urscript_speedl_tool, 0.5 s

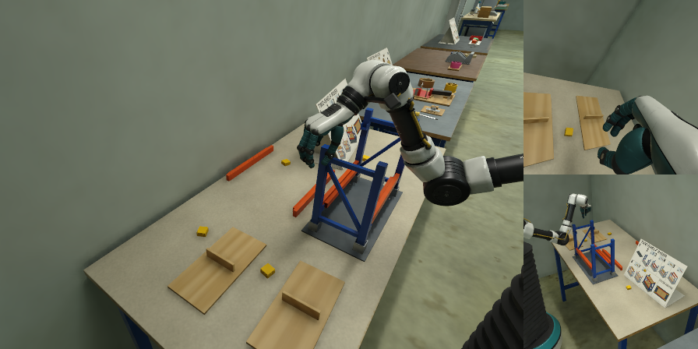R 137 364 606, -11 99 -10, -94 -14 -31, 24, tips 15 28 124, 23 66 126, 6 66 125, -10 40 66, -22 39 60. Base. Camera 679, 0 56 83, 100 0 0

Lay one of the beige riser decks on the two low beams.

speedl(in_tool([0.145, 0.071, 0.217, 0.12, -0.02, -0.59]), a=5)
rq_move(191)
set_thumb([0.000, 0.000, 0.000])
set_index([0.000, 0.000, 0.000])
set_middle([0.000, 0.000, 0.000])
set_ring([0.000, 0.000, 0.000])
set_little([0.000, 0.000, 0.000])
set_base([0.000, 0.000, 0.000])
